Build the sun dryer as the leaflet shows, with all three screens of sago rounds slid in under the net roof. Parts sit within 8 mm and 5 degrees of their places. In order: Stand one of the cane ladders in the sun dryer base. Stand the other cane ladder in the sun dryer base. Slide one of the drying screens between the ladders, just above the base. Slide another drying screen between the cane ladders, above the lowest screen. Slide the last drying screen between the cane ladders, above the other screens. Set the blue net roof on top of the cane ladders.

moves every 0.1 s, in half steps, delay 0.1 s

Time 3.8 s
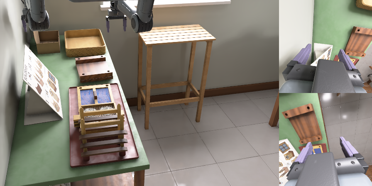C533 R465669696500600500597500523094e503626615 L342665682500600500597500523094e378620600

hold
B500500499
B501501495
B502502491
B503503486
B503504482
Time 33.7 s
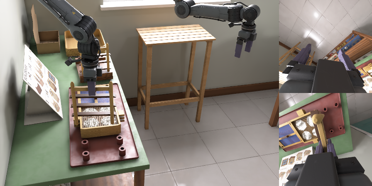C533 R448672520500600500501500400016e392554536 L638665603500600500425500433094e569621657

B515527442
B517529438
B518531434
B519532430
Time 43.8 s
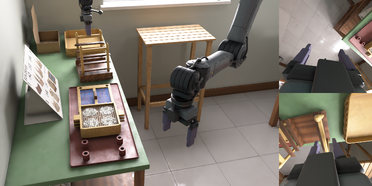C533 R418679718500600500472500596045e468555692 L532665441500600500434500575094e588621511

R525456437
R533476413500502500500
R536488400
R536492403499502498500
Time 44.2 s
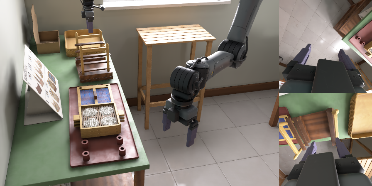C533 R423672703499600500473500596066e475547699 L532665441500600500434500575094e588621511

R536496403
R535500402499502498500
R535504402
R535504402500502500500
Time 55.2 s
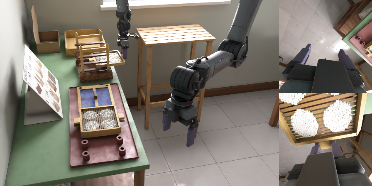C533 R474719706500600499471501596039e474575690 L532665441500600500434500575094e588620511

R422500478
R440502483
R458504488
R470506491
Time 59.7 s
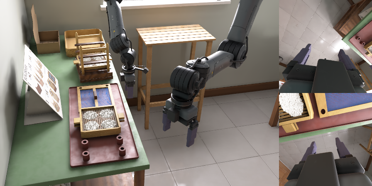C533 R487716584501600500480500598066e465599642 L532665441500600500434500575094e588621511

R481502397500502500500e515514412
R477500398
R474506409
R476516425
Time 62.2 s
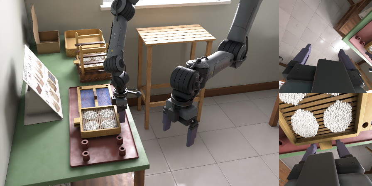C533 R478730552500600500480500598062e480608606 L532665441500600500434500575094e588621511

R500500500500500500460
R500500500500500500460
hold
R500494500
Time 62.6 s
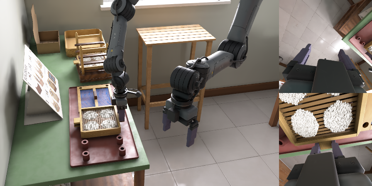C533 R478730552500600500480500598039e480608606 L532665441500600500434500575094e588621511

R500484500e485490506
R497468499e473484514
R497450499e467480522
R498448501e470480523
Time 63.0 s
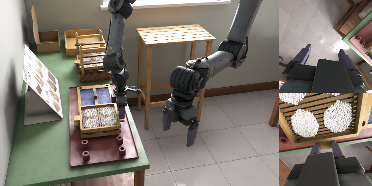C533 R478725552500600500480500598039e477606608 L532665441500600500434500575094e588621511

R500460500e478486515
R500478500
R500492500
R500498500
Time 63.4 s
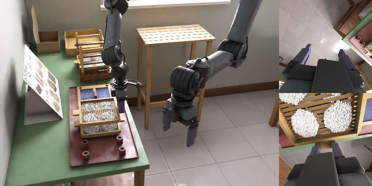C533 R479717552501600500480500598039e471603612 L532665441500600500434500575094e588620511

hold
R499500498499500503500
hold
hold
R498498511
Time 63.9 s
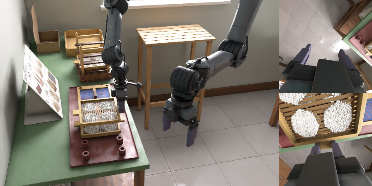C533 R479717552500600500480500598039e472603612 L532665441500600500434500575094e588620511

R495496525
R491496547
R489496566
R493494587
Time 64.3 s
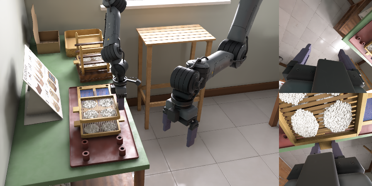C533 R477717562500600500480500598039e468602622 L532665441500600500434500575094e588620511

R505492600501498502500e473482586
R517492607e477478588
R526492603e487480588
R537492601e495480585
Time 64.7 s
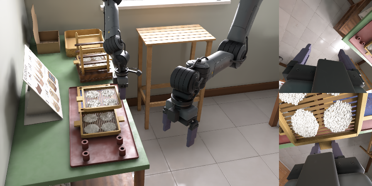C533 R480715585499600500479500598039e463597641 L532665441500600500434500575094e588621511

R546494600500498500500e501480579
R549494595e504480574
R554492594500498500500e507480570
R557492592e509480567
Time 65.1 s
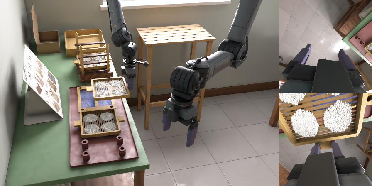C533 R491713606500600500478500597039e464593658 L532665441500600500434500575094e588621511

R559494591500498500500e513480561
R561494589e514480556
R561492589499498503500e514480553
R559492591
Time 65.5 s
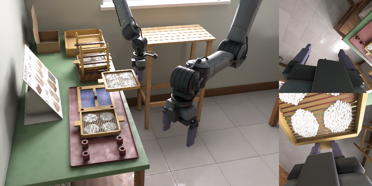C533 R505712627499600500476500597039e467589671 L532665441500600500434500575094e588621511

R557492592500498500500
R554494594500496500500
R549492595
R545492598e516482535
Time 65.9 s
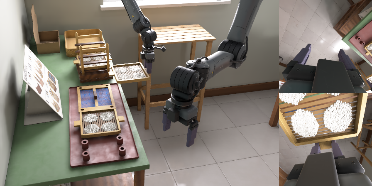C533 R516711645500600500474500597039e470586679 L532665441500600500434500575094e588621511

R537492601498498501500e515484529
R526492603
R517492607501498502500
R504492609e520474537
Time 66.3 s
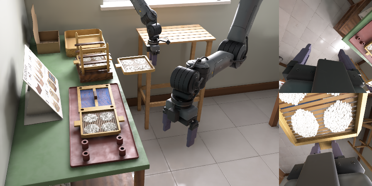C533 R523709668500600500473500596039e474582686 L532665441500600500434500575094e588621511

R490492606
R477492605
R465492601499498503500
R455492598
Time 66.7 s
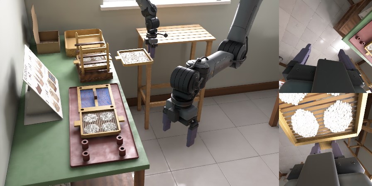C533 R520707692500600500472500596039e477575693 L532665441500600500434500575094e588621511

R446492592
R447494575
R454496560
R469498543
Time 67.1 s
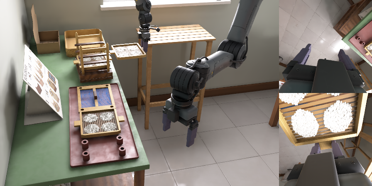C533 R508706712499600500472500596039e477569696 L532665441500600500434500575094e588621511

R481496525
R490498510
hold
R500500500
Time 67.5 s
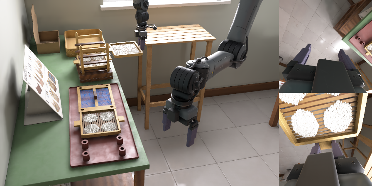C533 R505706715499600500472499596039e477569697 L532665441500600500434500575094e588621511

hold
R497498499
R488498496
R474498494498500501500
R458498488
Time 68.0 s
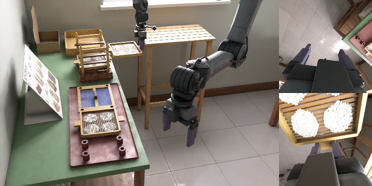C533 R502706714499600500472500596039e477567697 L532665441500600500434500575094e588621511

R443500483
R433502480500500500500
R428504479
R419502477
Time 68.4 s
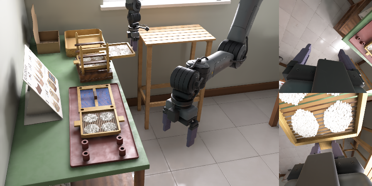C533 R489707710500600500472500596039e475564696 L532665441500600500434500575094e588621511

R412502477
R410502474
R412500473
R416500475
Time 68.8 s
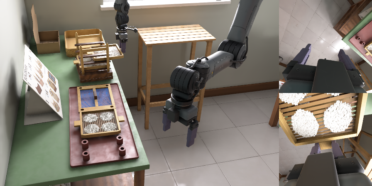C533 R472707705500600500472500596039e473562695 L532665441500600500434500575094e588621511

R422500478
R440502483
R458504488
R470506491
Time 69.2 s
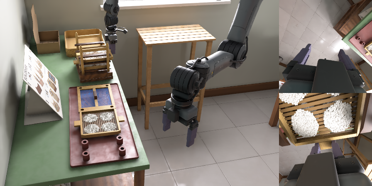C533 R456708700500600500472500596039e471564692 L532665441500600500434500575094e588621511

R477504494499500503500
R486502497
R494500499
R499500498
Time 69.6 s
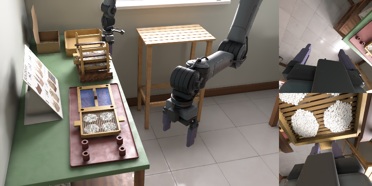C533 R452708700500600500471500596039e471565692 L532665441500600500434500575094e588621511

hold
R500502500500500500527
hold
hold
R502502499500500500500
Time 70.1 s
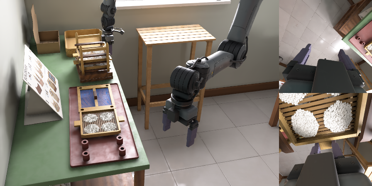C533 R452708700500600500471500596049e471565692 L532665441500600500434500575094e588621511

hold
hold
R501498502
R511496505
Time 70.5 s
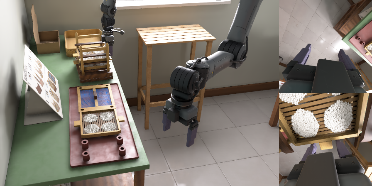C533 R452709700500600500471500596066e471565692 L532665441500600500434500575094e588621511

R524492508
R548484514
R565478514
R573484489
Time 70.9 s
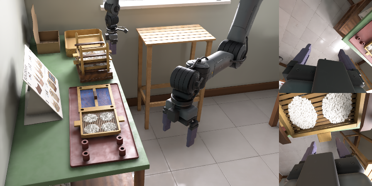C533 R460706702500600500471500596066e472562693 L532665441500600500434500575094e588621511

R575492457500502500500
R564502427
R549506411500502500500
R538510402499502498500
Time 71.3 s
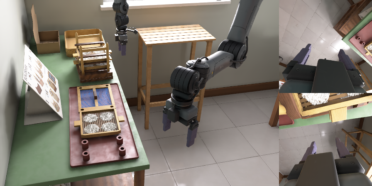C533 R476705688500600500473500596066e472560695 L532665441500600500434500575094e588621511

R532510401499502498500
R528512399500502500500e487530477
R525512398502502499500
R520512394500502500500
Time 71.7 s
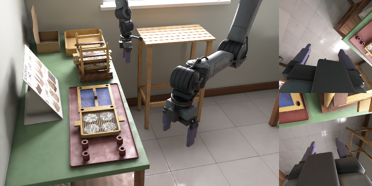C533 R483707665500600500474500597066e470566690 L532665441500600500434500575094e588620511

R518512398500502500500
R517512397500502500500
R514512396500502500500
R513512397e484548448
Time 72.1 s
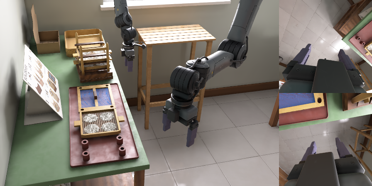C533 R487710642500600500476500597066e468577682 L532665441500600500434500575094e588620511

R510512397500502500500e484550441
R507512396500502500500e489550437
R506514395500502500500
R501514395500502500500
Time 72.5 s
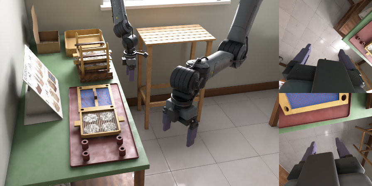C533 R489713619500600500477500597066e465588668 L532665441500600500434500575094e588621511

R500512396
R498512397500502500500
R495512397e502538414
R491512395500502500500
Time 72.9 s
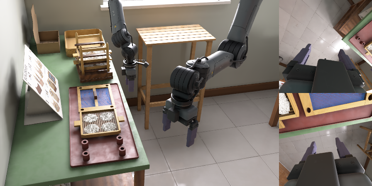C533 R488716596500600500479500598066e466598651 L532665441500600500434500575094e588621511

R489512394
R488512400
R482510399
R477510398e517514404
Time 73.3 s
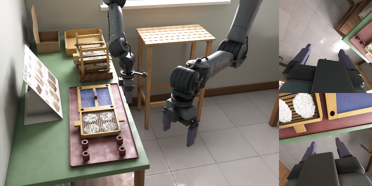C533 R486718576500600500479500598066e468603637 L532665441500600500434500575094e588621511

R474512401500502500500e520508402
R474520416
R479528437
R489530466
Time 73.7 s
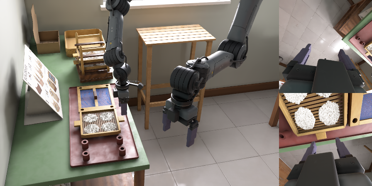C533 R480722555500600500480500598066e473606616 L532665441500600500434500575094e588621511

R495526489
R498518501
hold
hold
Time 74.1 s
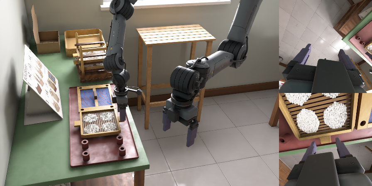C533 R479727552500600500480500598066e478608609 L532665441500600500434500575094e588621511

hold
R501506502
R503514501500502500500
R502524499
R499530498
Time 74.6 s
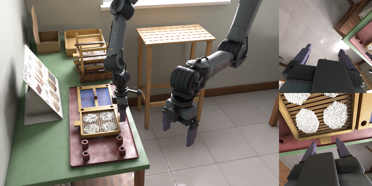C533 R479729552500600500481500598066e481609607 L532665441500600500434500575094e588621511

R497524499
R497516499
R497508499
hold
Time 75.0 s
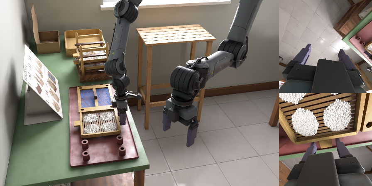C533 R479734552500600500481500598066e484610604 L532665441500600500434500575094e588621511

hold
R500500500500502500460
R500500500500502500460
R500500500500500500460
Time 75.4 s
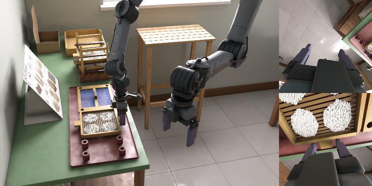C533 R479734552500600500482500598065e484610604 L532665441500600500434500575094e588621511

hold
R499500498500500500460
R499500498500500500460
R500500500
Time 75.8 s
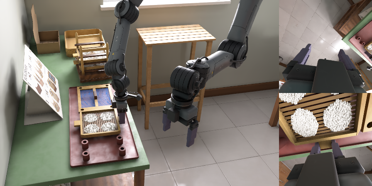C533 R479734552500600500482500598039e484610604 L532665441500600500434500575094e588621511

hold
R500494500
R500484500
R497468499
R498450501e459480528
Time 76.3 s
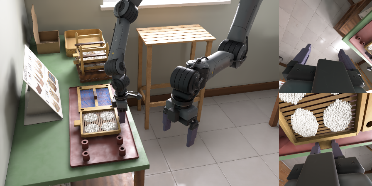C533 R479732552501600500482500598039e481609607 L532665441500600500434500575094e588621511

R497448499
R497460499
R501478502
hold
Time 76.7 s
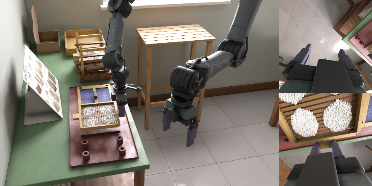C533 R479722552501600500482500598039e475606611 L532665441500600500434500575094e588620511

hold
hold
R497498507499500503500
R496496519
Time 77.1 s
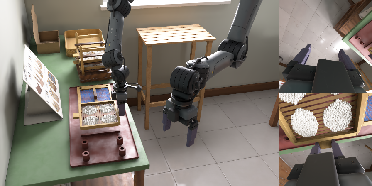C533 R479722553500600500481500598039e475606612 L532665441500600500434500575094e588620511

R492494542
R490492560
R494490581
R502488595e469482586
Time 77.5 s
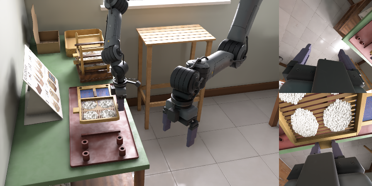C533 R477720566500600500481500598039e470604625 L532665441500600500434500575094e588620511

R510484600501498502500
R520482597
R533482596500498500500
R539482594
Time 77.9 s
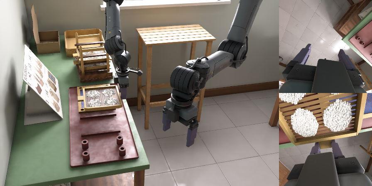C533 R481717585499600500480500598039e466600640 L532665441500600500434500575094e588621511

R543482592500498500500e497472574
R548482588e499472566
R551482586498498501500e503474565
R557482587
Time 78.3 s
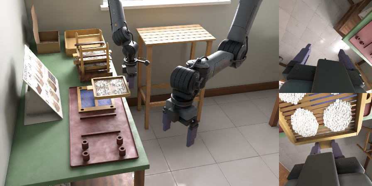C533 R491712605500600500479500598039e465594657 L532665441500600500434500575094e588620511

R557480584500498500500
R556480583501498502500
R556482583501498502500
R556482586500498500500e511468548
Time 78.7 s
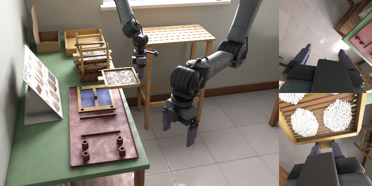C533 R504708624499600500477500597039e467589672 L532665441500600500434500575094e588621511

R554480587498496501500
R549480587
R549480590
R544480591500498500500
